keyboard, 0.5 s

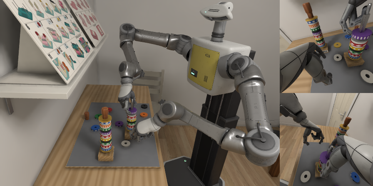R -14 532 877, 34 94 -10, -39 4 -92, 30, tips 14 18 123, 16 81 124, 7 49 68, -11 46 60. L 36 604 752, -5 94 34, 96 -4 27, 39, tips 13 -13 128, 16 -89 129, 7 -47 80, -11 -43 71. Base. Camera 1569, 2 44 90, 100 -5 0

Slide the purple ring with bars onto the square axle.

R> f9 x15
